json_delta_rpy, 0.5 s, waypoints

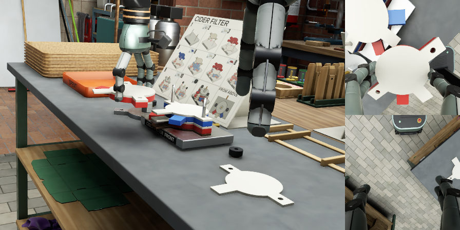R 599 -108 231, 0 0 -100, 0 100 0, 126, tips 0 -75 146, 12 74 147, -12 74 147. L 358 410 106, 0 1 -100, -28 -96 -1, 95, tips 0 57 146, 12 -55 147, -12 -55 147. Base. Camera 572 -516 317, -12 96 -27, 99 15 9

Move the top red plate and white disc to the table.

{"right": {"position": {"x": 0.4, "y": -0.2, "z": -0.3}, "index": {"index_x": 0.0, "index_y": -0.1, "index_z": 0.0}, "middle": {"middle_x": 0.0, "middle_y": -0.1, "middle_z": 0.0}}, "left": {"position": {"x": -29.4, "y": -13.5, "z": -81.7}, "rotation": {"roll": -0.5, "pitch": 0.2, "yaw": -3.0}, "grip": 0.64, "thumb": {"thumb_x": 0.0, "thumb_y": -22.0, "thumb_z": -0.5}, "index": {"index_x": 0.0, "index_y": 18.5, "index_z": 0.0}, "middle": {"middle_x": 0.0, "middle_y": 17.5, "middle_z": 0.0}}, "base": {"forward": -0.1, "left": 0.1, "turn_left": 0.0}}
